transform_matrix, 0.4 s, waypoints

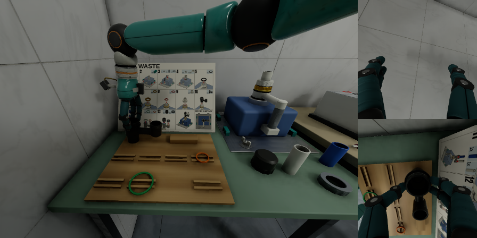R 581 -61 79, 4 9 -100, 87 -48 -1, 44, tips 0 -30 145, 12 31 146, -12 30 146. L 357 34 901, 91 40 -10, 0 -22 -97, 126, tips 0 75 145, 12 -74 147, -12 -74 147. Base. Head -27 29. Camera 186 -42 284, 78 -40 -48, -46 -89 0
right matrix: 0.483 0.875 0.038 0.581 0.870 -0.485 0.087 -0.061 0.094 -0.009 -0.996 0.079; gripper: 0.044; thumb: 0.000 -0.030 0.145; index: 0.012 0.031 0.146; middle: -0.012 0.030 0.146
left matrix: 0.409 -0.004 0.913 0.357 -0.889 -0.225 0.398 0.034 0.204 -0.974 -0.095 0.901; gripper: 0.126; thumb: 0.000 0.075 0.145; index: 0.012 -0.074 0.147; middle: -0.012 -0.074 0.147
base: 0.000 0.000 0.000
head: -0.474 0.498

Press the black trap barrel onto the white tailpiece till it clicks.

right matrix: 0.483 0.875 0.036 0.581 0.870 -0.484 0.087 -0.061 0.094 -0.011 -0.996 0.085; gripper: 0.029; thumb: 0.000 -0.020 0.143; index: 0.012 0.022 0.145; middle: -0.012 0.021 0.145
